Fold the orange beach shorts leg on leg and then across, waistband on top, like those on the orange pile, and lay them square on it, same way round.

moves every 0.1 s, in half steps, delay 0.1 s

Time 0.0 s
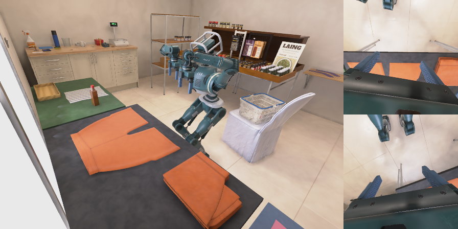C530 R507606591501600499545499411110e487566663 L525600507500600500546500411110e597561518

hold
R500496500 L500496500
R500484500e500484500 L500484500e500484500
R500466500e500466500 L500466500e500466500
R500452500e500454500 L500452500e500454500
R500446500e503452499 L500446500e499452504
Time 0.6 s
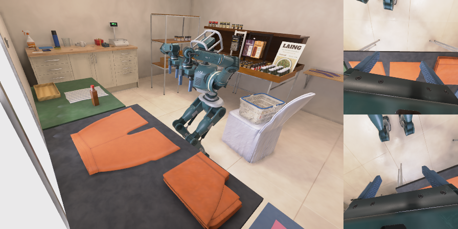C530 R507601591501600499545499411110e487562663 L525595507500600500546500411110e597558518

R500452500e502456501 L500452500e499456502
R500456500e500458500 L500456500e500458500
R500458500e500458500 L500458500e500458500
R500460500e500458500 L500460500e500458500
R500460500e500460500 L500460500e500458500
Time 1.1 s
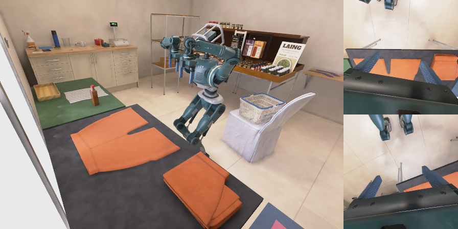C530 R507588591501600499545499411110e487550663 L524582507500600500546500411110e597546519

R500462500e498460499 L500462500e501460498
R500470500e496462500 L500470500e503462497
R500486500e497476501 L500486500e503476497
hold
hold
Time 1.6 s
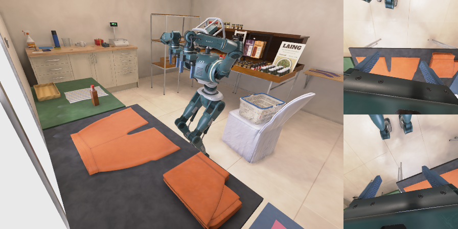C530 R507581591501600499545499411110e487541663 L525575507500600500546500411110e597536518

hold
hold
hold
B502502498
B506505495
B511509491
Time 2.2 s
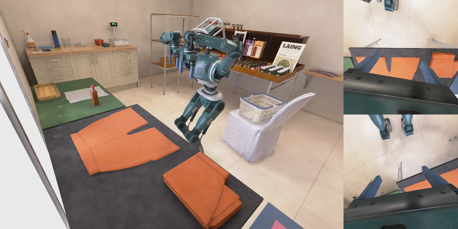C530 R506581591501600499545499411110e487541663 L524575507500600499545500411110e597536518

B516514487
B521518482
B525522478
B529525475
B533528472
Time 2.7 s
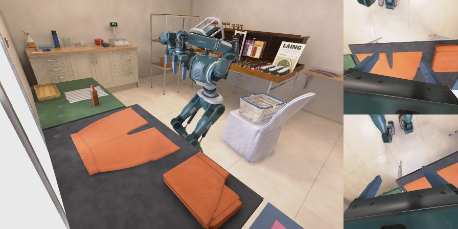C530 R499581583501600499539499408110e484541657 L511575499500600499540500408110e586536507

B536531469
B539533467
B541535465
B543536463
B544537462
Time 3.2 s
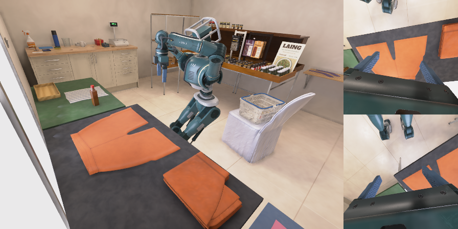C530 R482581570500600499528499404110e477541645 L484575484500600500528500404110e561536484

B545537462
B545537463
B544536463
B542535464
B540534466
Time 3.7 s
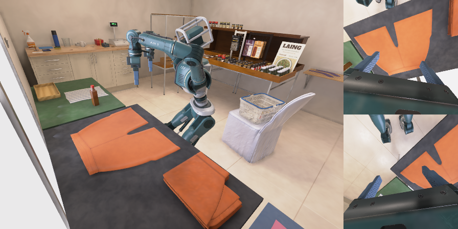C530 R461581557500600499514499401110e467541632 L451575471500600500515500401110e527536461

B537532468
B535529471
B531526473
B527523477
B522520480
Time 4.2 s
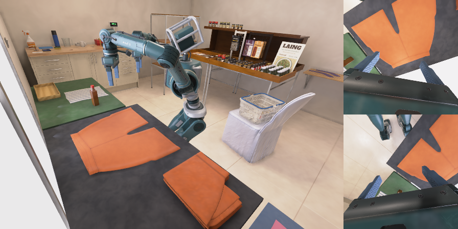C530 R445581549500600499504499400110e457541623 L426575465500600500505500400110e497536445

B518516485
B513511489
B508507493
hold
hold
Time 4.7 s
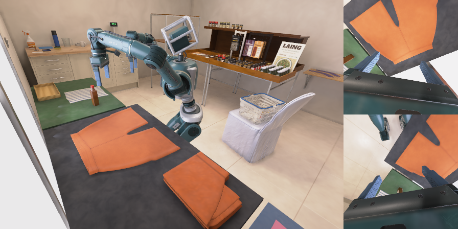C530 R436581546500600499499499400110e452541619 L413575463500600500499500400110e483536439

hold
hold
hold
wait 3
L501500498
L503498493502498501500
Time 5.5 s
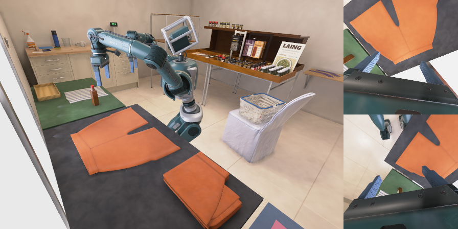C530 R436581546500600499499499400110e452541619 L413575463500600500499500400110e483536439

L506494485501496503500
L507492475503492503500
L510492467505490504500
L513490460504488506500e530504482
L517488455506486507500e535504481
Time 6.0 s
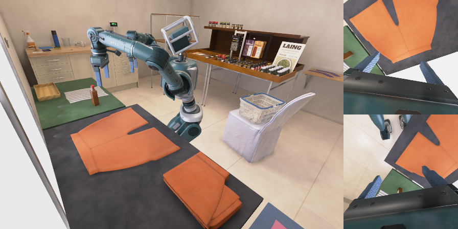C530 R436581546500600499499499400110e452541619 L415573458497600502504502400110e486538436

L522488448508486507500e539512476
L524492443510484508500e541520471
L527496440512482509500e544524468
L530500438514482509500e547530466
L532506437514482508500e545536466
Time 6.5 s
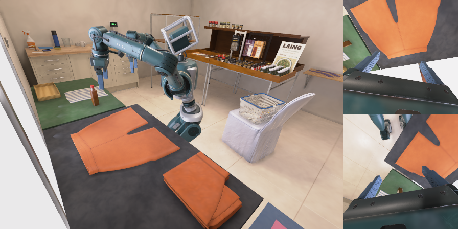C530 R436581546500600499499499400110e452541619 L420571444489599509518511402110e497541429

L531512439517482506500e542542467
L532518444521482508500e542550467
L528526449522484508500e540558468
L523534455522486508500e531564469
L517542466523488507500e524570471
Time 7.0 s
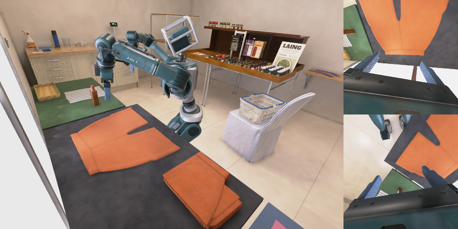C530 R436581546500600499499499400110e452541619 L429574428479595524532530410110e508554420

L511548476526492505500e514576473
L500552487528494504500e504578478
L490556498528496504500e494580483
L477562510527498502500e483580487
L464566523524498498500e468576494
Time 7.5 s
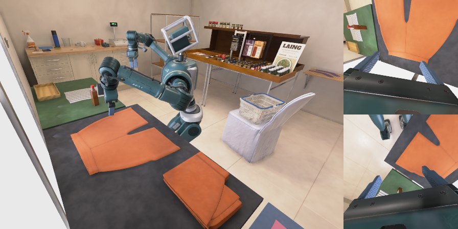C530 R436581546500600499499499400110e452541619 L430587423471585545536553423110e511575413

Re501500498 L453572534522498493500e456572498
L444578541519496490500e447566504
L436574551513496488500e441550508
L434578556510496485500e437542513
L435568559504496484500e441530516
